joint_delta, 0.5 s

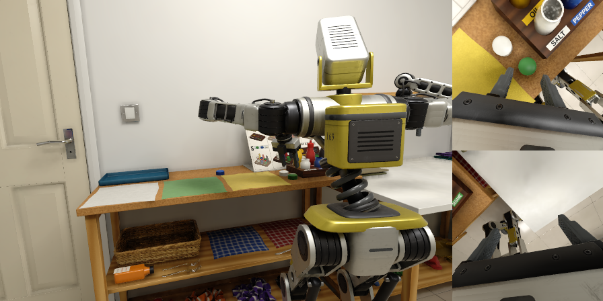R joints 101 94 -72 131 -70 112 -124, 260 -360 192, 0 0 -100, -26 -97 0, 110. L joints 101 45 -105 139 -108 65 -128, 329 81 70, 26 -27 -93, -72 -69 0, 53. Torso joints 347. Base. Camera -730 395 301, 99 -3 -15, -4 -100 -4

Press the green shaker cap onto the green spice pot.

L475488485486463490506500 B500500500
